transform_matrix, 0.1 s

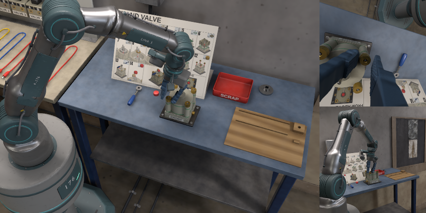R 427 335 118, -21 1 -98, -98 4 21, 29. Base. Camera 730 -508 1055, -24 62 -75, 94 35 -1
matrix: -0.045 -0.977 -0.210 0.427 -0.999 0.045 0.005 0.335 0.004 0.211 -0.978 0.118; gripper: 0.029
base: 0.000 0.000 0.000

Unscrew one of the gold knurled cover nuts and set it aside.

matrix: -0.523 -0.832 -0.182 0.428 -0.852 0.513 0.106 0.341 0.005 0.211 -0.978 0.118
